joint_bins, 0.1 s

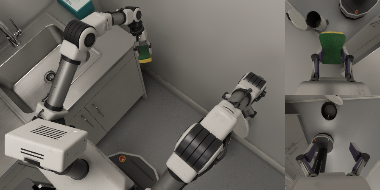R joints 144 2 81 -2 -63 0, 614 -264 1085, 0 0 -100, 0 -100 0, 96. L joints 126 9 71 14 -66 28, 635 258 969, -14 -33 -93, -68 72 -16, 49. Torso joints 627. Camera 177 -295 2064, 23 34 -91, 66 -74 -11

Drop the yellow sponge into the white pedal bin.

128 128 128 128 128 128 255 122 123 126 142 130 132 125 128
